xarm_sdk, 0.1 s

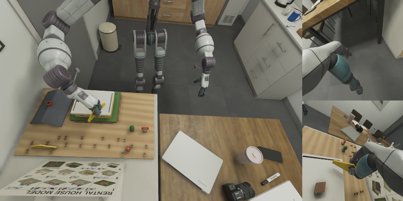R 554 -440 917, 9 2 -100, 64 77 7, 0, tips 22 47 153, 34 68 154, 9 67 154. L 304 390 620, -14 -9 -99, -99 -3 15, 119, tips 22 14 152, 30 -130 154, 6 -130 154. Base. Camera 964 -267 1661, -49 17 -85, 20 98 8
right.set_servo_cartesian([553.6, -439.7, 917.4, 176.0, 3.3, 140.1])
right.set_gripper_position(0)
right.move_thumb(21.6, 47.1, 152.8)
right.move_index(34.0, 67.6, 154.3)
right.move_middle(8.6, 67.3, 154.3)
left.set_servo_cartesian([303.6, 390.4, 620.4, 171.6, -4.9, -87.5])
left.set_gripper_position(850)
left.move_thumb(21.5, 13.6, 151.9)
left.move_index(29.9, -129.6, 153.6)
left.move_middle(5.8, -130.1, 154.5)
base.move(0.0, 0.0, 0.0)

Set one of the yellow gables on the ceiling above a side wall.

right.set_servo_cartesian([513.4, -390.4, 917.1, 176.0, 3.3, 155.7])
right.move_thumb(24.6, 72.8, 142.3)
right.move_index(30.9, 55.5, 149.3)
right.move_middle(7.5, 54.4, 147.4)
left.set_servo_cartesian([303.9, 390.4, 620.5, 171.5, -4.9, -87.5])
base.move(-0.1, -0.1, 0.0)
